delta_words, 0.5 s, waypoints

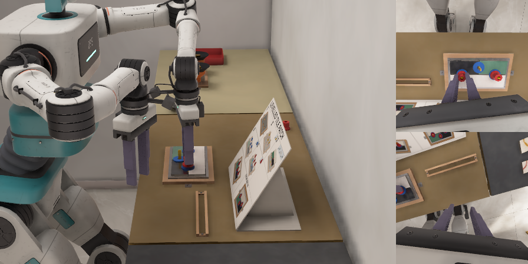R -153 711 1433, 0 100 0, -41 0 -91, 51. L -35 772 1659, 1 100 0, -16 0 99, 21. Base. Camera 822, 0 39 92, 100 1 0

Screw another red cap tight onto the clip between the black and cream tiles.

R right 0 L left 1 away 1 cw 59 close 10 B500500500
